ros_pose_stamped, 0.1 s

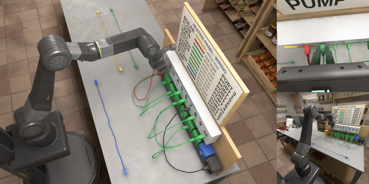R 749 -2 227, 44 0 -90, -1 -100 0, 13. Base. Camera 377 -622 1178, 18 49 -85, 94 -35 0
pose: {position: {x: 0.7487, y: -0.0025, z: 0.2268}, orientation: {x: 0.974, y: -0.007, z: 0.227, w: 0.000}}
gripper: {position: 0.0128}
base: {forward: 0.0000, left: 0.0000, turn_left: 0.000}

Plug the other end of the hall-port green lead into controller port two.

pose: {position: {x: 0.7492, y: -0.0032, z: 0.2269}, orientation: {x: 0.973, y: -0.007, z: 0.231, w: 0.002}}
gripper: {position: 0.0258}
base: {forward: 0.0003, left: 0.0000, turn_left: 0.000}
